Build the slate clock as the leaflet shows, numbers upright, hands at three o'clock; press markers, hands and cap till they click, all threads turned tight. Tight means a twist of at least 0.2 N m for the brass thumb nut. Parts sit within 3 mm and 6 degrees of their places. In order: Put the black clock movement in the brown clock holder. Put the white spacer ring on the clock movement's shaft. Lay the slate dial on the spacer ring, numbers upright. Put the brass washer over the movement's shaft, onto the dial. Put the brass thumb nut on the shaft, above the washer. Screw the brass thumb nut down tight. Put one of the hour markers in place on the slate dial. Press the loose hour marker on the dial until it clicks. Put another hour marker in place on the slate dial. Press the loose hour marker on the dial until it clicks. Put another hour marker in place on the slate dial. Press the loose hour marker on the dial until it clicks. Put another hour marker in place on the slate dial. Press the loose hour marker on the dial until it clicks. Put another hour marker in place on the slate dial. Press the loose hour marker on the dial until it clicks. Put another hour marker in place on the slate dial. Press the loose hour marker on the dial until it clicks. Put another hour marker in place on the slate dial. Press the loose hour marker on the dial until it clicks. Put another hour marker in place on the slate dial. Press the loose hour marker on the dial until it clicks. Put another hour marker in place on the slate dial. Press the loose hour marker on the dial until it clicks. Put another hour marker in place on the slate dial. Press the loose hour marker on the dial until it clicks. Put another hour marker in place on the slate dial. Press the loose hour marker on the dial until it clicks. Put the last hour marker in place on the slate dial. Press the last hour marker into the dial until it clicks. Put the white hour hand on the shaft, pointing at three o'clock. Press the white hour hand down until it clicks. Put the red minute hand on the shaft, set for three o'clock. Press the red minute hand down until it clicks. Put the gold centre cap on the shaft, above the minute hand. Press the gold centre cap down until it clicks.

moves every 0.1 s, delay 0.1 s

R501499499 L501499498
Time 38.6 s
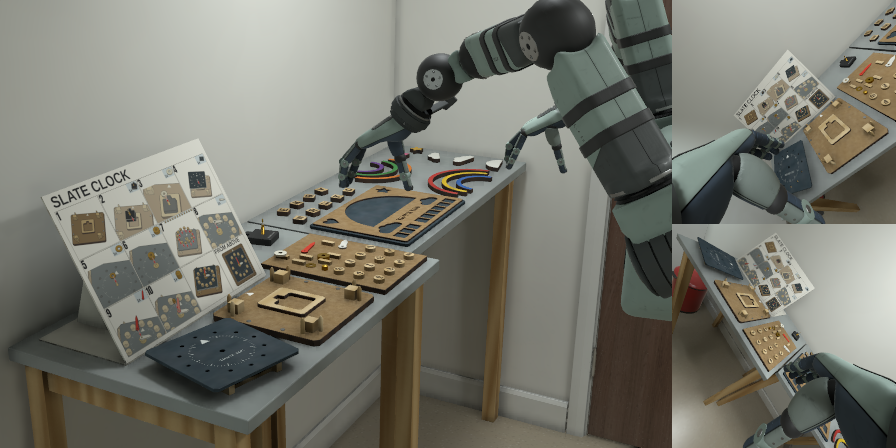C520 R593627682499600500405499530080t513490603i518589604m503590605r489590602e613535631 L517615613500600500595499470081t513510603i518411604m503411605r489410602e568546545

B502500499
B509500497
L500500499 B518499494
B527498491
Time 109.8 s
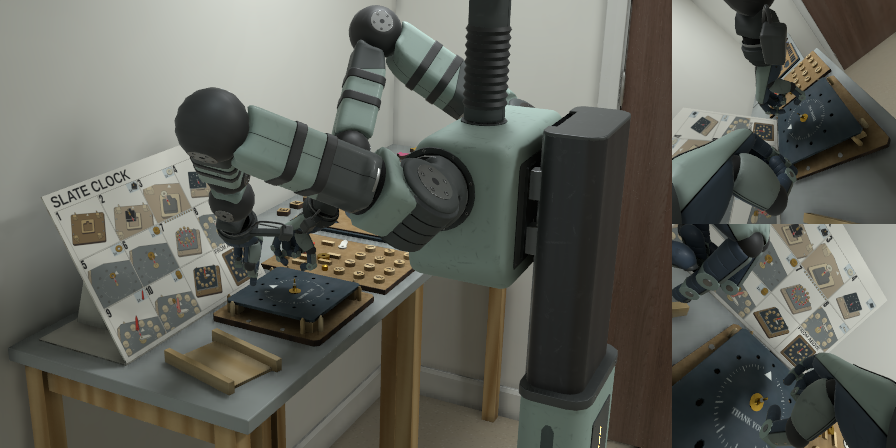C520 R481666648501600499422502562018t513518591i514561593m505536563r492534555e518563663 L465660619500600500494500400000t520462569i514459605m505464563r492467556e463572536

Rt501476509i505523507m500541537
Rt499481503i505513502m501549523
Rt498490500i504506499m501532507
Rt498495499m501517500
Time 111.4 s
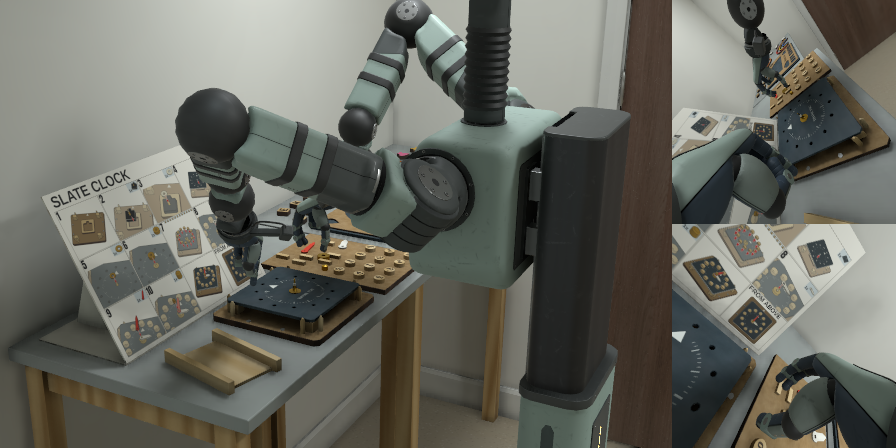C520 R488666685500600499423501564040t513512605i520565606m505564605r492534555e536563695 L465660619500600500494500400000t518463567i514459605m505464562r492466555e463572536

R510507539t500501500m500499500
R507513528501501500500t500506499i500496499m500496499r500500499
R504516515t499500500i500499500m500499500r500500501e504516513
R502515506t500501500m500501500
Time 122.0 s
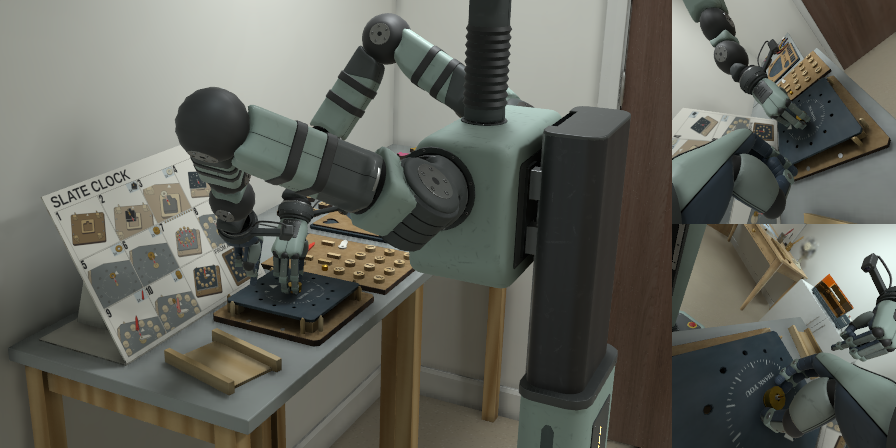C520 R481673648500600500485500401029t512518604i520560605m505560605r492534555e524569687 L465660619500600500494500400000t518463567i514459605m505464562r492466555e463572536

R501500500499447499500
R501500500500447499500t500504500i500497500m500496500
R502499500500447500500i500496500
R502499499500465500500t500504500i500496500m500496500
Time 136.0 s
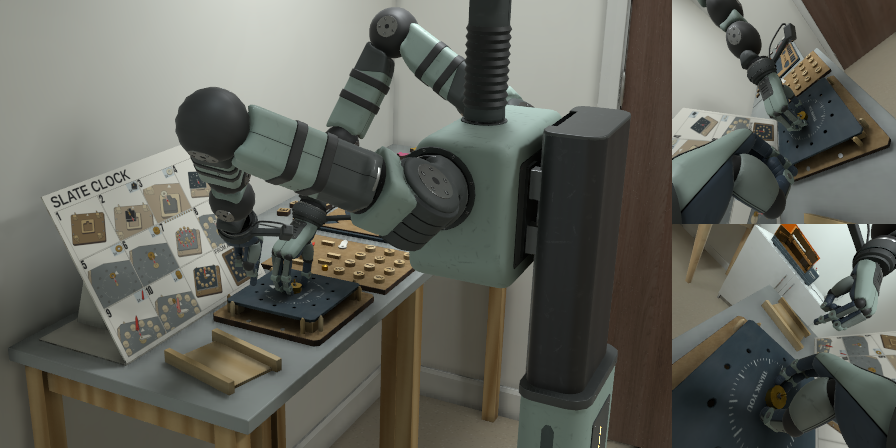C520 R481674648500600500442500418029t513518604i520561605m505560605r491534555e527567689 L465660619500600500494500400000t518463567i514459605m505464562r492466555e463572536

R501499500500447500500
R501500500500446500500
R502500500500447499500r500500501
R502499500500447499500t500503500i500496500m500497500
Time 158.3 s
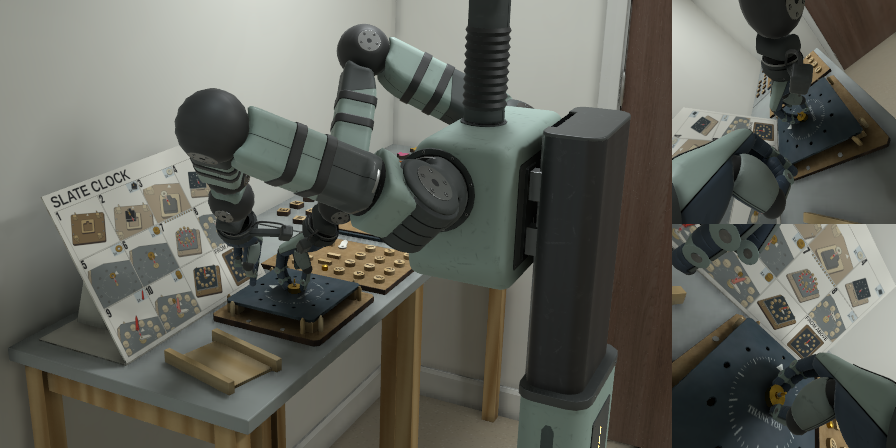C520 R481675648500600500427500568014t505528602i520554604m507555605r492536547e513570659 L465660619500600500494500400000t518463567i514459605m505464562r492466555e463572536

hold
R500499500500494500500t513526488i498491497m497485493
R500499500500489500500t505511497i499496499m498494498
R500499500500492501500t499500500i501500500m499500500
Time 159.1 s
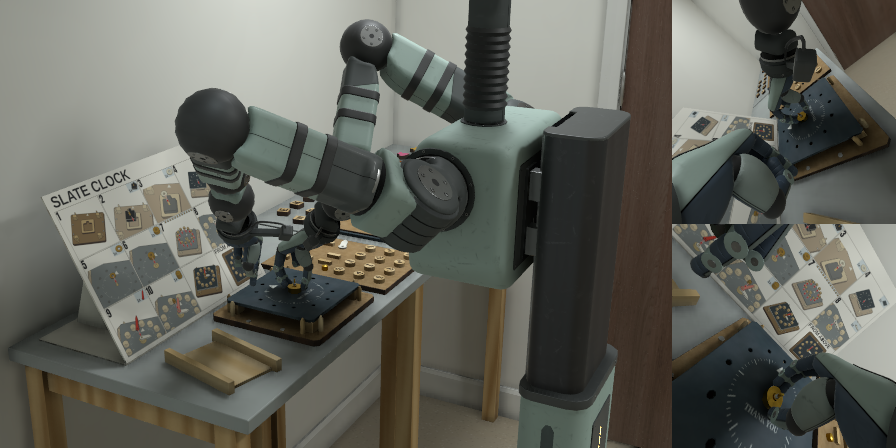C520 R481673648500600500419500559019t506524603i520556604m508556605r492537546e514569661 L465660619500600500494500400000t518463567i514459605m505464562r492466555e463572536

R502482500500497500500t502493501i500507501m499506500r500499503
R502488500500482500500t504492501m498505500r500499504
R502496501500467499500t505494501r500499504e515498546
R501499502500474500500t504497501i500501500r500499505
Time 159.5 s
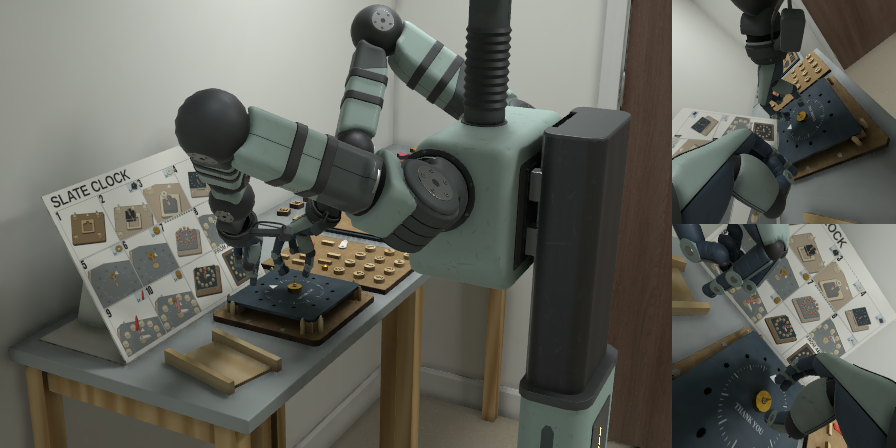C520 R481667647500600500410500543030t508519603i520562605m507561605r492536549e518563665 L465660618500600500494500400000t518463567i514459605m505464562r492466555e463572536

Rt503499501i500499500m499500500r500499504
Rr500499504
hold
hold
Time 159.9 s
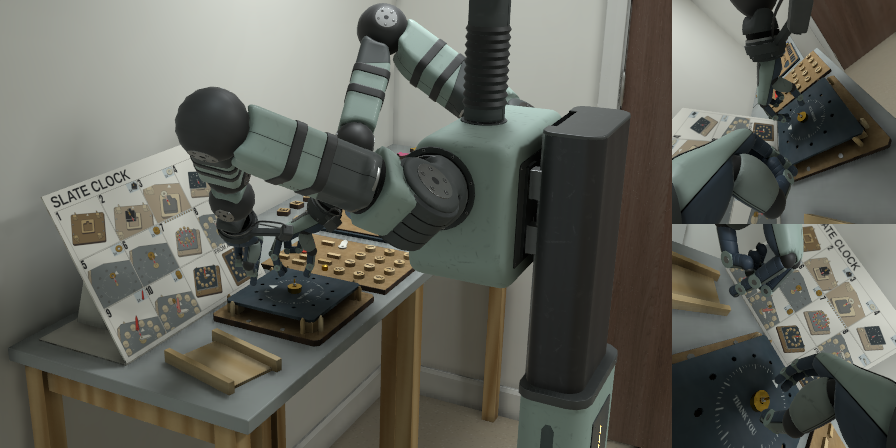C520 R481667648500600500404500528032t512517604i520562605m506562605r492534554e521564675 L465660619500600500494500400000t518463567i514459605m505464562r492466555e463572536

hold
hold
R502501501
Re496501502 L501500500e496500502
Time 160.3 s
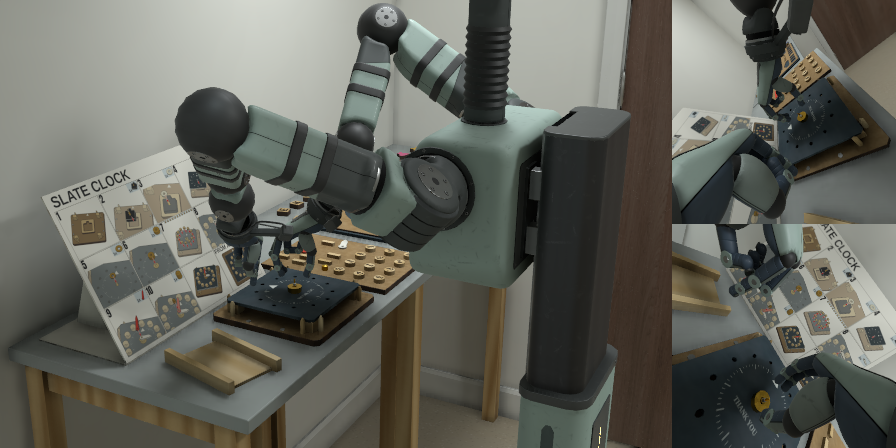C520 R481667648500600500404500528032t512517604i520561605m505562605r492534555e521563675 L465660619500600500494500400000t518463567i514459605m505464562r492466555e463572536

Re493499501 Le494497504
R501500500e491498500 Le493495506
Re490498500 Le493494507
Re491498500 Le493493507
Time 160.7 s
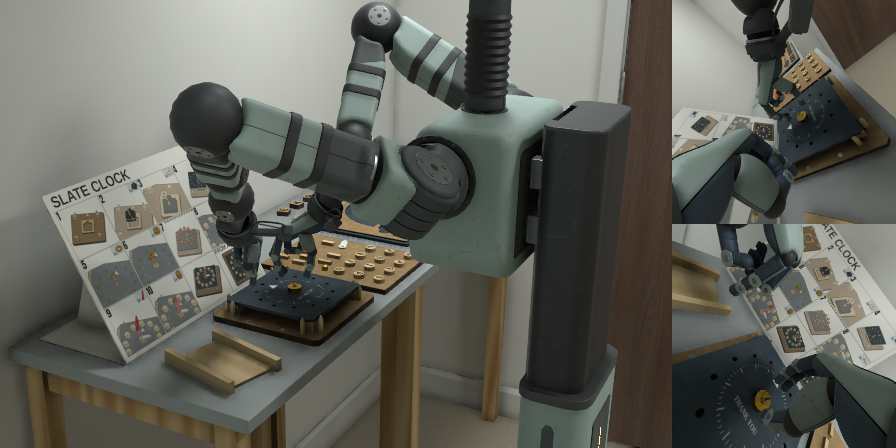C520 R481667648500600500404500528032t512517604i520561605m505562605r492534555e519563675 L465660619500600500494500400000t518463567i514459605m505464562r492466555e462571537

Re492498500 Le494494506
Re494498500 Le495495505
R502499500e496498501 Le496496504
Re498498501 L502499500
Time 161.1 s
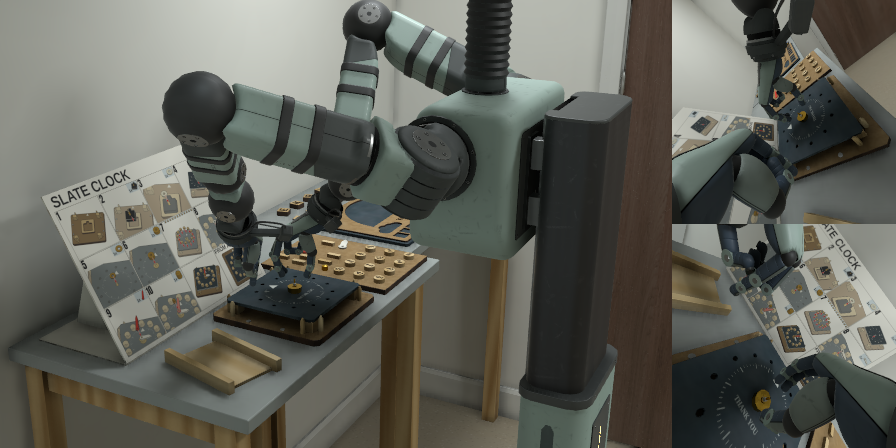C520 R481667648500600500404500528032t512517604i520561605m505562605r492534555e515562674 L465660619500600500494500400000t518463567i514459605m505464562r492466555e459568539

hold
hold
hold
hold
R505495504t501502500
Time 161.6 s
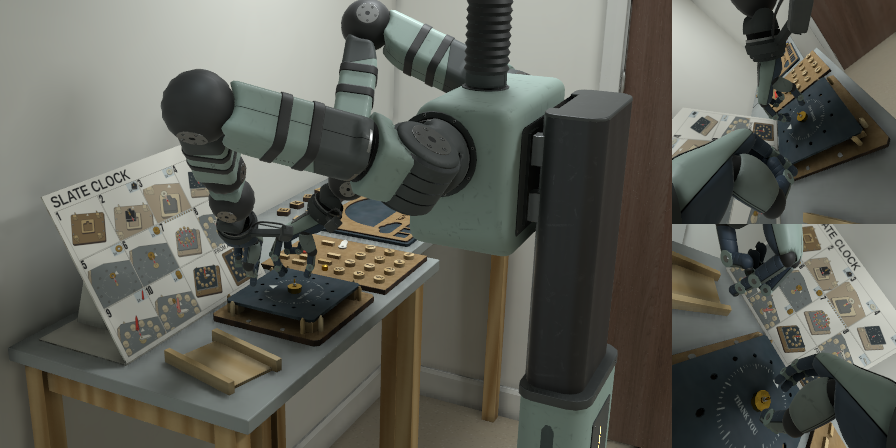C520 R481667648500600500404500528032t512517604i520561605m505562605r492534555e514561674 L465660619500600500494500400000t518463567i514459605m505464562r492466555e459567539

R509491509500499500500t501506499i500497500m500498500
R514492516500497500500t500501500i500499500m500499500
R520495522500495500500t500499500
R526498529499494500500
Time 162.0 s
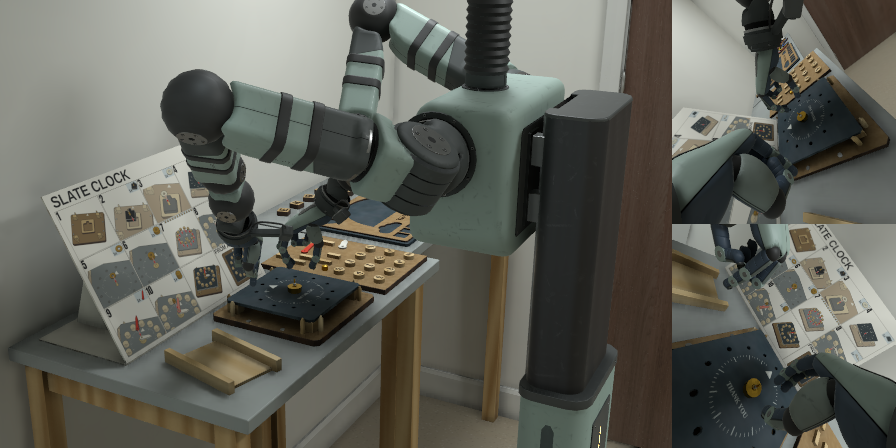C520 R485664653500600501403500525027t513520604i520560605m505561605r492534555e518559679 L465660618500600500494500400000t518463567i514459605m505464562r492466555e459567539

R530499534499494500500
R532500537500494500500
R533500538500493500500
R533500537500493500500e582522557
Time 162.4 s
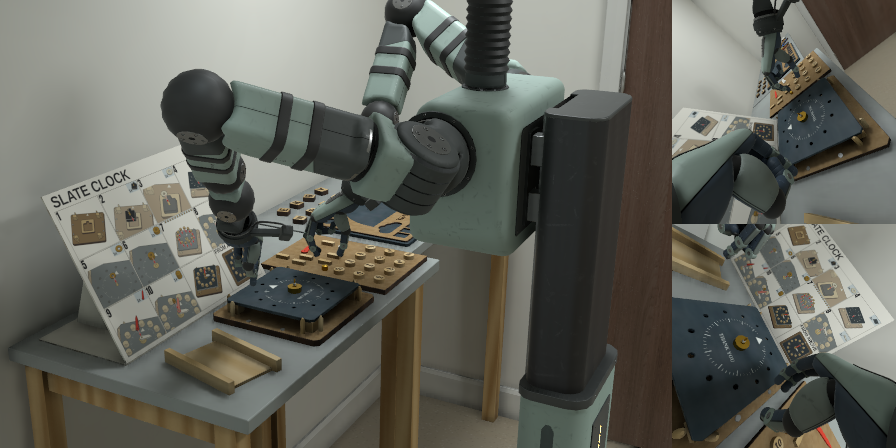C520 R497664669500600500401500516030t512518604i520560605m505561605r492534555e535559701 L465660619500600500494500400000t518463567i514459605m505464562r492466555e459567539

R533500536500494500500e589526544
R532502535500494500500
R530506533500493500500
R522515524500493500500
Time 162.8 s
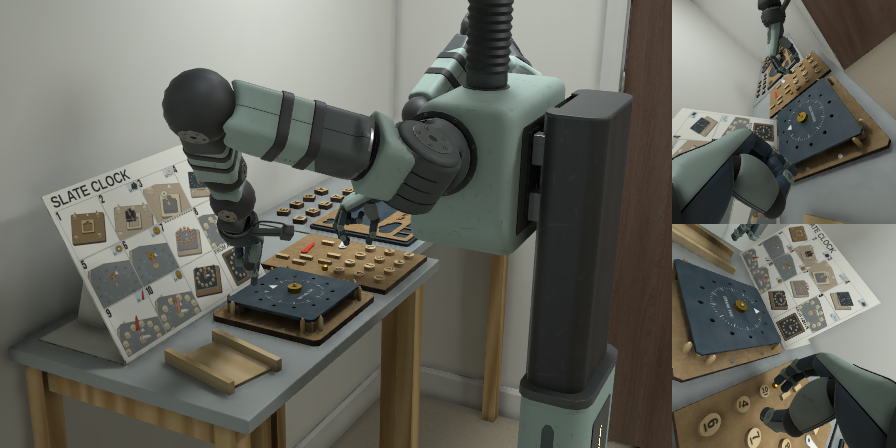C520 R511665685500600500400500507030t512518604i520560605m505561605r492534555e572570720 L466660619500600500494500400000t518463567i514459605m505464562r492466555e459567539

R513522514500493500500
R506522507500495499500
R502517502500496499500
R501510499
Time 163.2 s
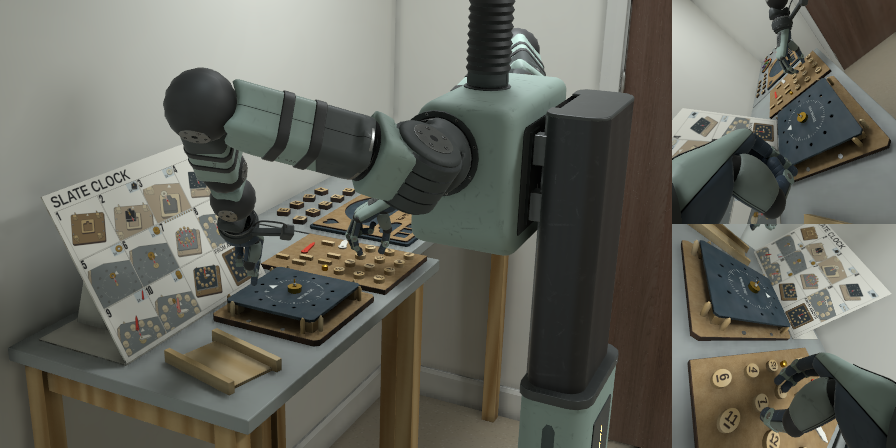C520 R516674691500600500400500499030t512518604i520560605m505561605r492534555e589581722 L466660619500600500494500400000t518463567i514459605m505464562r492466555e459567539

hold
hold
hold
hold
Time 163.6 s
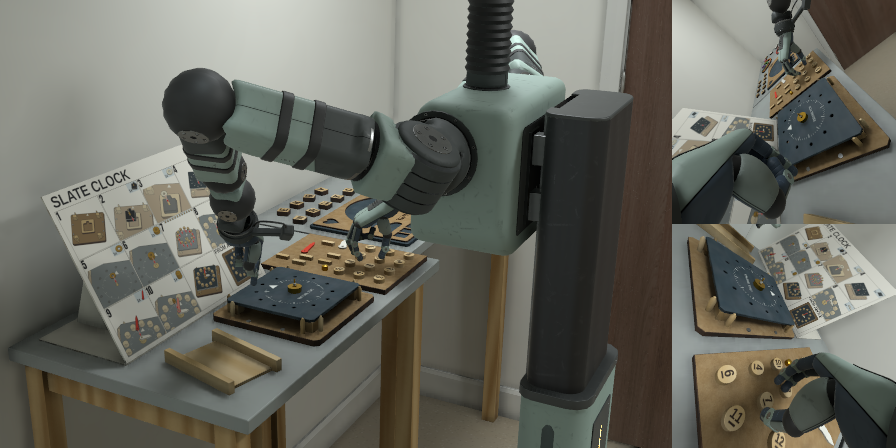C520 R516675691500600500400500497030t512518604i520560605m505561605r492534555e588582723 L466660619500600500494500400000t518463567i514459605m505464562r492466555e459567539

hold
R500499499
R499499498
hold
hold
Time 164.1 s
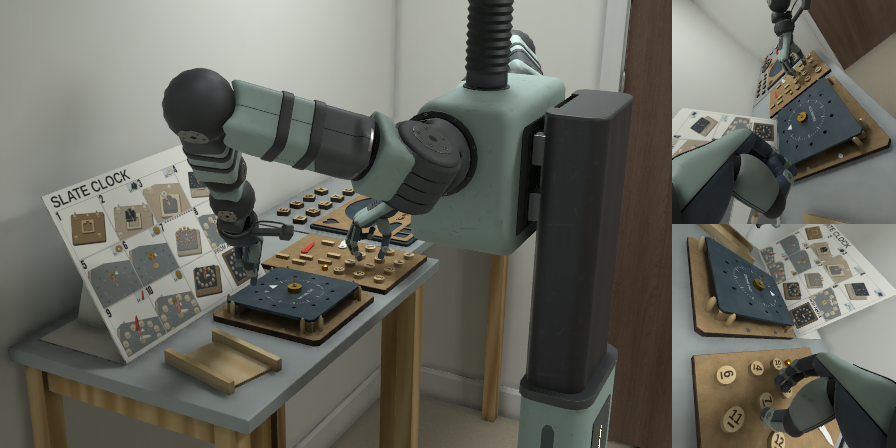C520 R516675691500600500400500497030t512518604i520560605m505561605r492534555e587582723 L466660619500600500494500400000t518463567i514459605m505464562r492466555e459567539

hold
R502505501500500501500 L498500489500502500500
R502510502 L496501480500505500500
R502511501 L496506479500506500500
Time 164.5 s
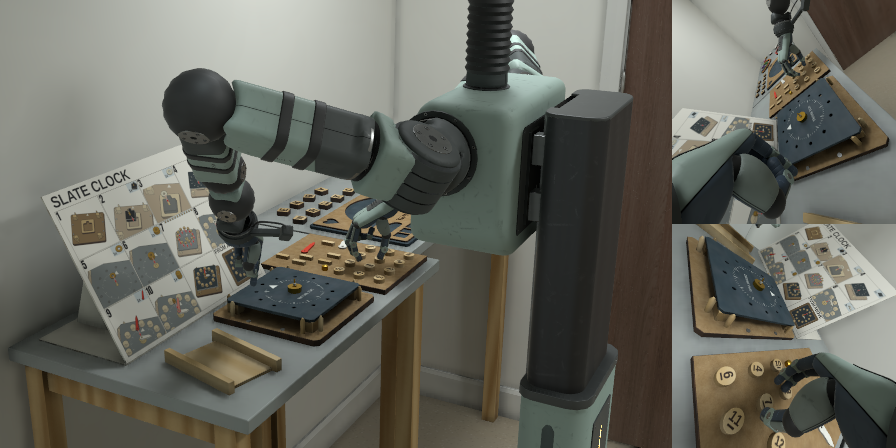C520 R516676691500600500400500497030t512518604i520560605m505561605r492534555e587582723 L465660617500600500493500400000t518463567i514459605m505464562r492466555e459567538

R501508499 L497510483500505500500
R500506499 L498508490500503500500
R500504500
R501502500
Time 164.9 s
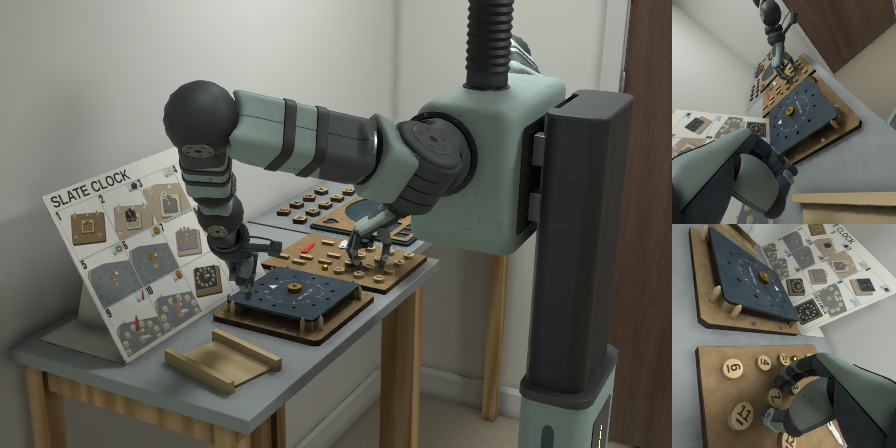C520 R516680691500600500400500497030t512518604i520560605m505561605r492534555e585584723 L464663610500600500485500401000t518463567i514459605m505464562r492466555e460570532

hold
hold
Rt500501500i500499500m500499500
Rt500504500i500495500m500496500
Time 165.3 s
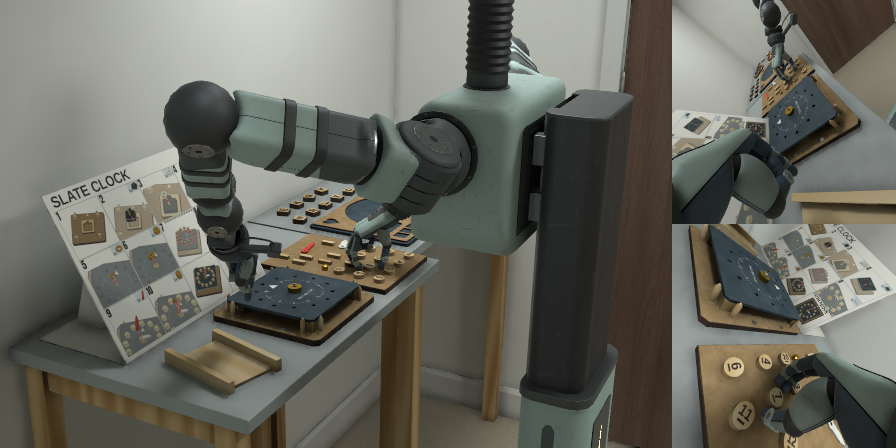C520 R516681691499600500400499497030t513518604i520560605m505561605r492534555e585585723 L464663610500600500485500401000t518463567i514459605m505464562r492466555e460570532

hold
Rt500504500i500495500m500496500
Rt500504500i500495500m500496500
Rt500504500i500495500m500496500
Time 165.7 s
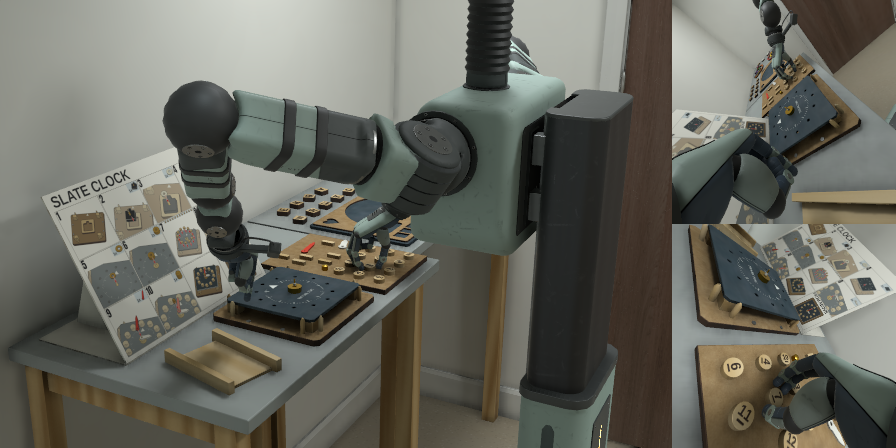C520 R516681691499600500400499497021t513522604i520556605m505556605r492534555e585585723 L464663610500600500485500401000t518463567i514459605m505464562r492466555e460570532

Rt500504500m500496500
Rt500501500i499499500m500499500
Rt500505499i499497499m500498499r500500499
Rt500505498r500500497
R501500500t500507498i500496499m500496499
R501496500
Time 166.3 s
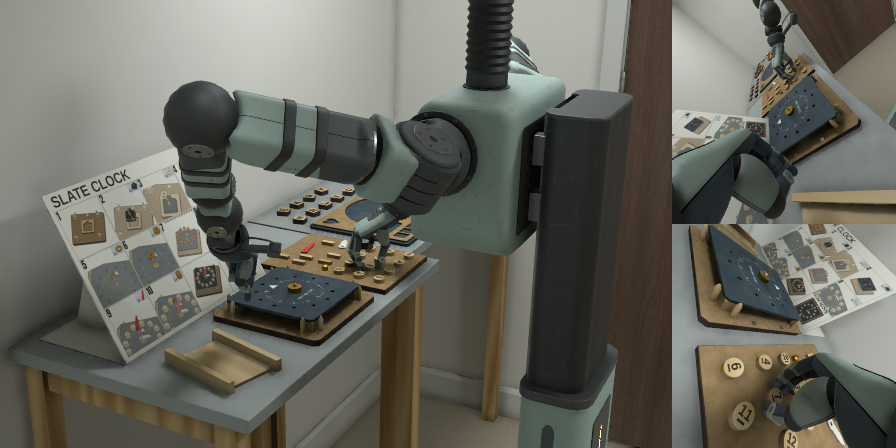C520 R516681691500600500400500497016t513525604i520553605m505554605r492534554e585585723 L464663610500600500485500401000t518463567i514459605m505464562r492466555e460570532

R501492499r500500498
R500485499r500500498 L501499499
R500479499r500500498
R498471493
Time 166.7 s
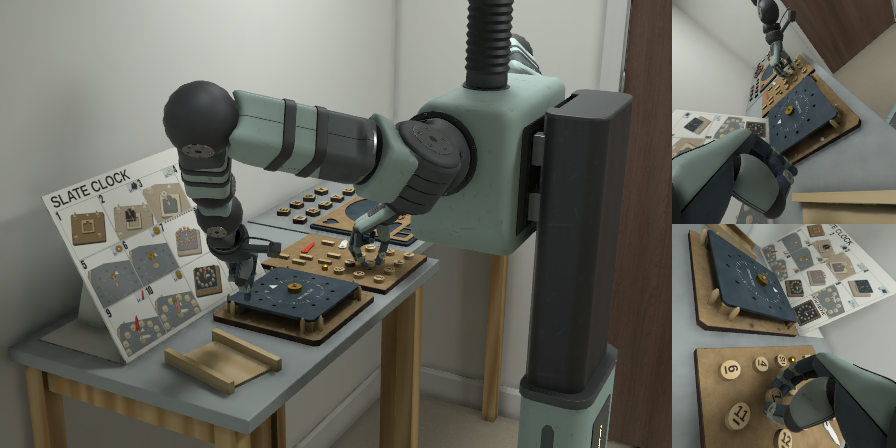C520 R516677691500600500400500497015t513525604i520553605m506554605r492534551e587583723 L464663611500600500485500401000t518463567i514459605m505464562r492466555e460570532

R494466485e494480497
R487475472501500500500r500501499e466474499
R481486460e435472496
R479495454e420476488
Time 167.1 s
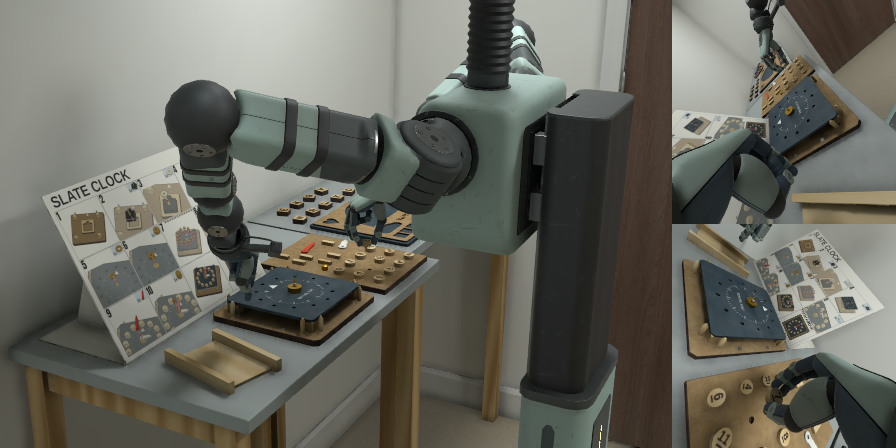C520 R513665685499600500400499497015t513525604i520552605m506554605r492534550e583575722 L464663610500600500485500401000t518463567i514459605m505464562r492466555e460570532

R479498452e415480476
R479499452500499500500e415481463
R480499452e418481448
R480499452e427483436
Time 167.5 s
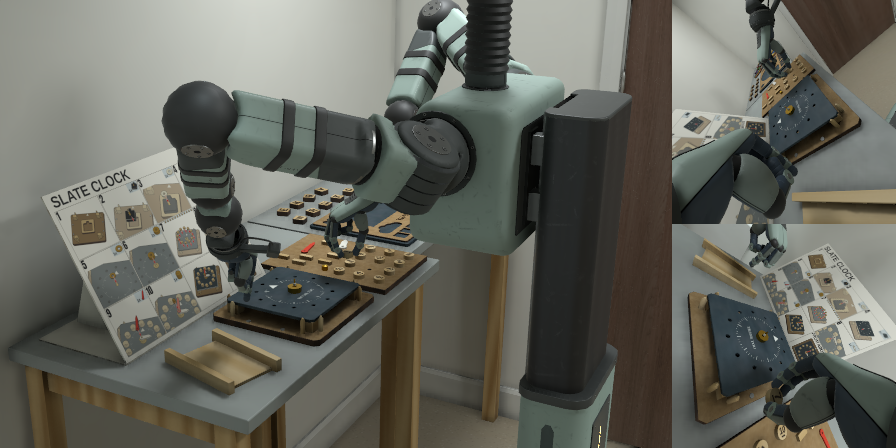C520 R503664664500600500400500496015t513525604i520552605m506554605r492535549e547565711 L463663610500600500485500401000t518463567i514459605m505464562r492466555e460570532

R479500452e440486430
R480501454e454493430
R482503458e467499440
R487508468500500501500e477508459
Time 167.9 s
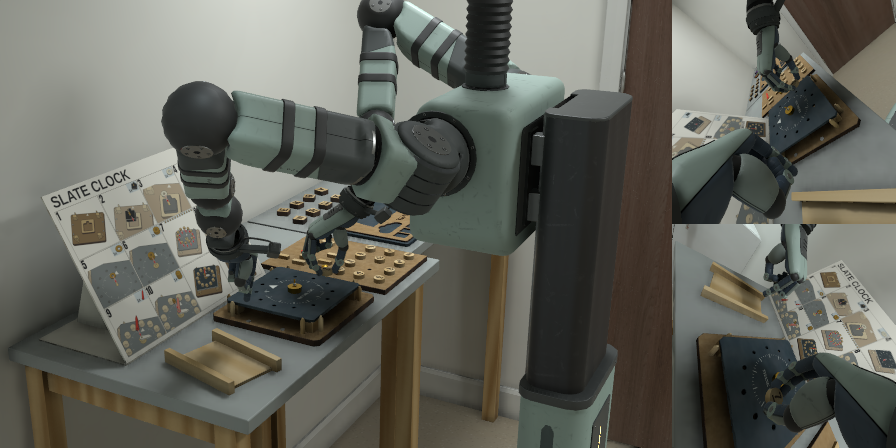C520 R494665643500600500400500496015t513525604i520552605m506554605r492535549e520558682 L463663610500600500485500401000t518463567i514459605m505464562r492466555e460570532

R493513481
R498514492
R500512498
R501506500
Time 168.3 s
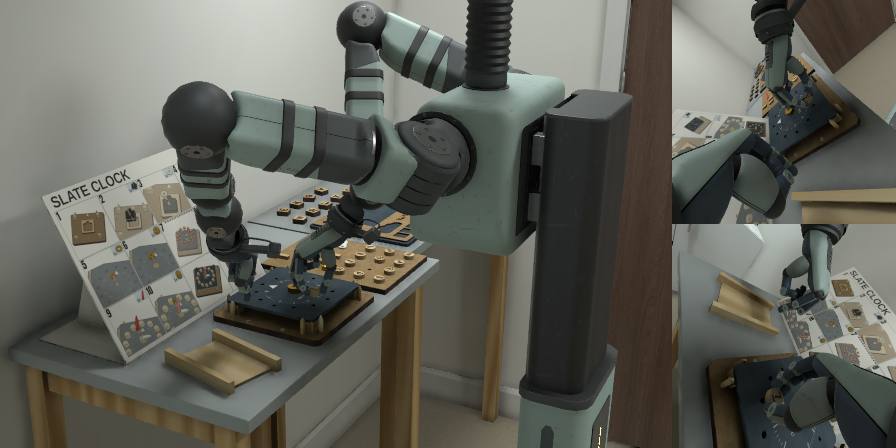C520 R490670633500600500400500496015t513525604i521552605m506554605r492535549e512563669 L464663610500600500485500401000t518463567i514459605m505464562r492466555e460569532

hold
hold
hold
hold
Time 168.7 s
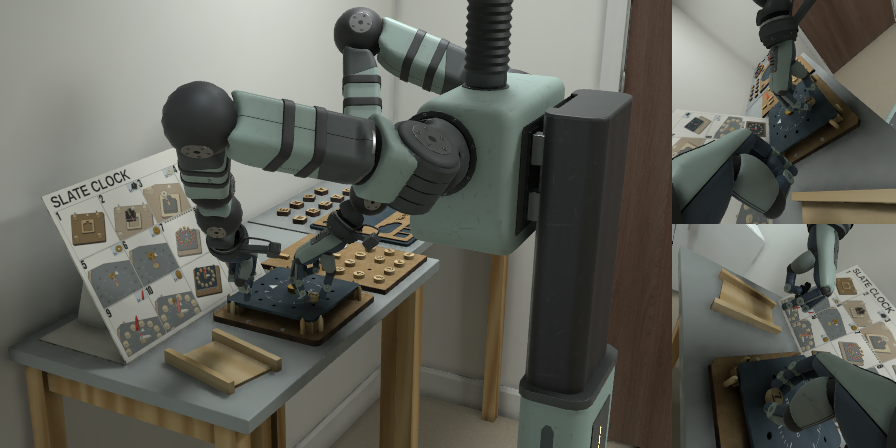C520 R490671633499600500400499496015t513525604i521552605m506554605r492535549e511564669 L464663610500600500485500401000t518463567i514459605m505464562r492466555e460570532

hold
R502500501t501506499m499496498 L502499501
L502499502
hold
hold
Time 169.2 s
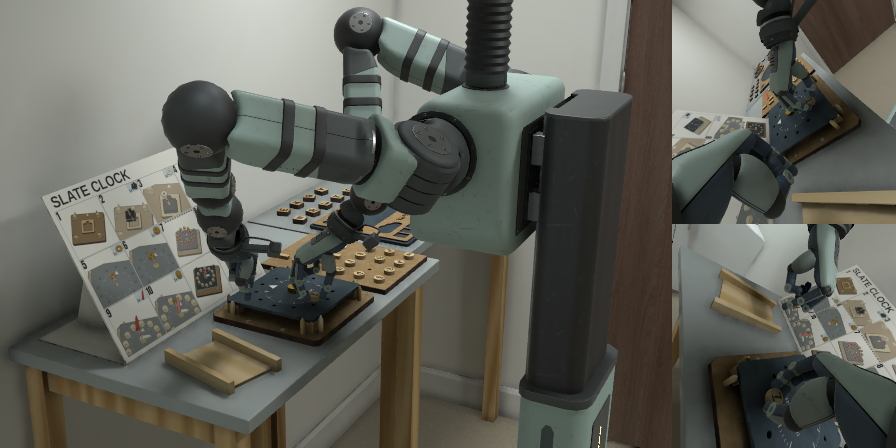C520 R490671633499600500400499496015t513525604i520552605m505553605r492535549e511565669 L464663611500600500485500401000t518463567i514459605m505464562r492466555e460569533

hold
R501501500500499500500
R501503500499498500500
R501505500499498500500
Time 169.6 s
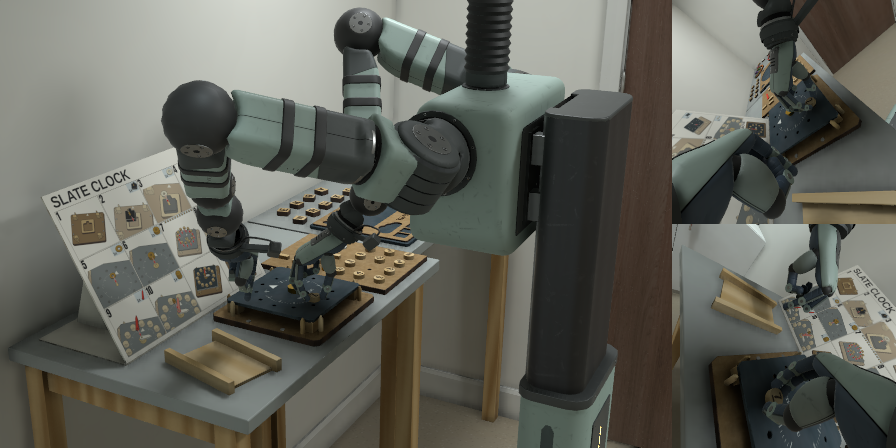C520 R490672633499600500400499495015t513525604i520552605m505553605r492535549e511565669 L464663611500600500485500401000t518463567i514459605m505464562r492466555e460569533

R502505501
hold
hold
R502499500
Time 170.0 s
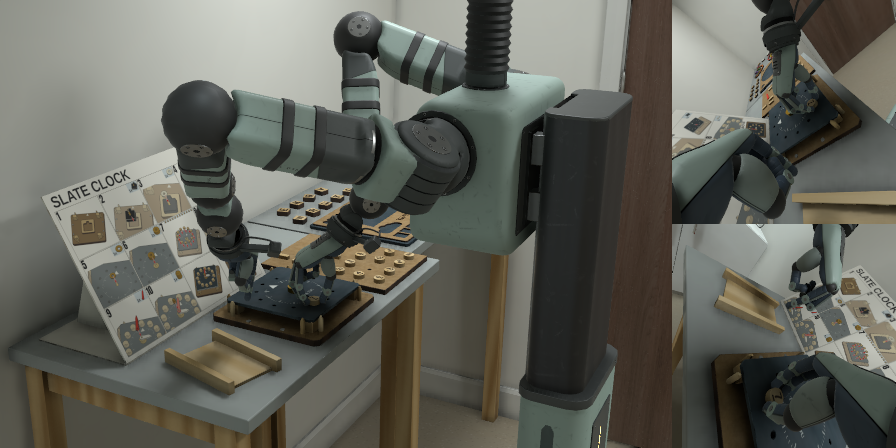C520 R490673633499600499400499493015t513525604i520552605m505553605r492535549e511567671 L464663611500600500485500401000t518463567i514459605m505464562r492466555e460569533

R501498500
R501498501500498500500
R500499501500497500500
R501502500
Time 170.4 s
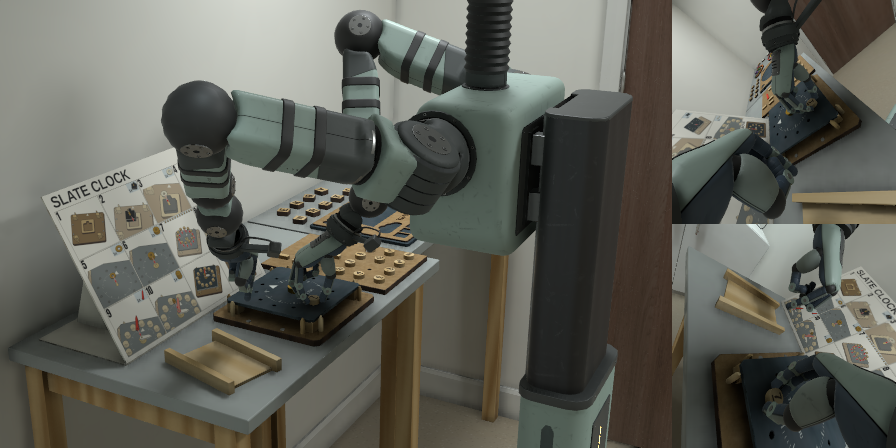C520 R490673633500600500400500492015t513525605i520552605m505553605r492535549e512566672 L464663611500600500485500401000t518463567i514459605m505464562r492466555e460569533

R501504500
hold
hold
Rt499506498
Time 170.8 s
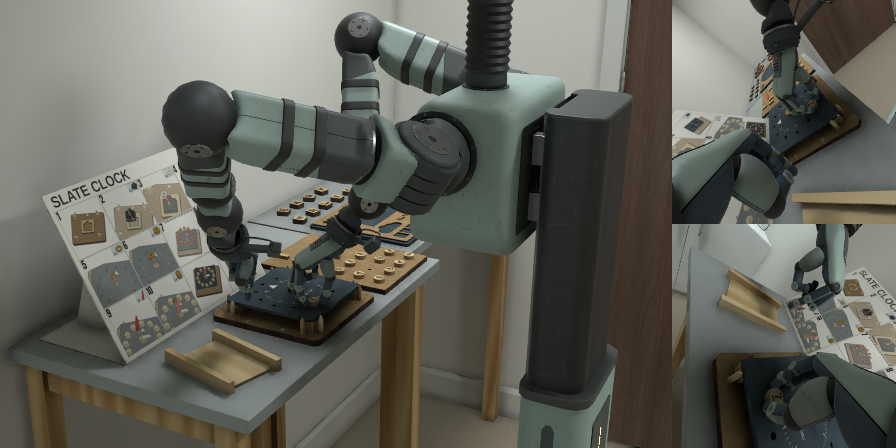C520 R490674633500600499400500491015t513525605i521552605m505553605r492535549e511567673 L464663610500600500485500401000t518463567i514459605m505464562r492466555e460569533

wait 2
R501501500
Rt499505499i499498499m500498499
R502501501t500502500i500499500m500499500
Rt501500500i500501500m500501500
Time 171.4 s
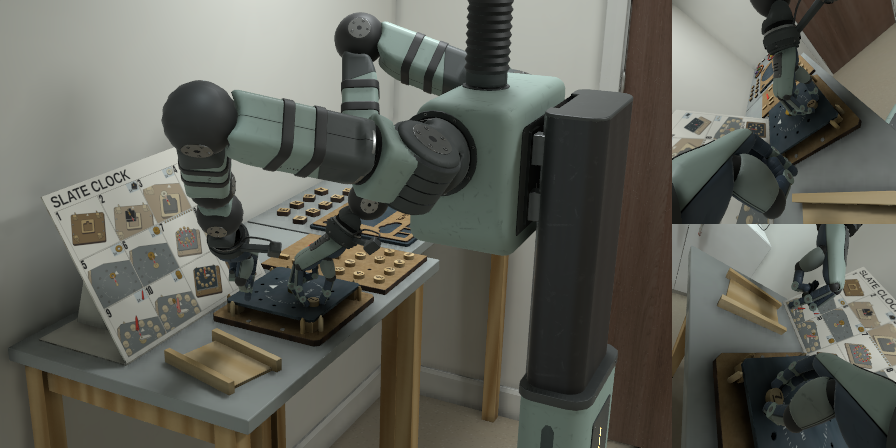C520 R490674633500600499400500491016t513524604i520552605m505553604r492535549e511567673 L464663611500600500485500401000t518463567i514459605m505464562r492466555e460569533

Rt500499500
Ri500502500m500501500
Rt500499500m500501500
Rt500496500i500504500m500503500
R501501500i500504500m500503500
Rt500495500i500504500m500502500
Ri500504500
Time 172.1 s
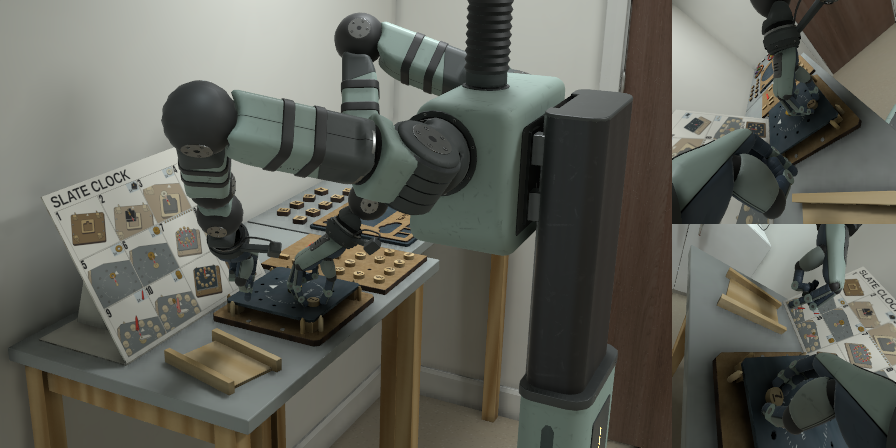C520 R490674633500600499400499491021t514522604i520555605m505556605r492535549e511567673 L464663611500600500485500401000t518463567i514459605m505464562r492466555e460569533

R502500500i500503501
R502497500t499497500
R502492500t499495500i500505501m500502500r500500501
R502486500500498500500t499499500m500503500r500499503
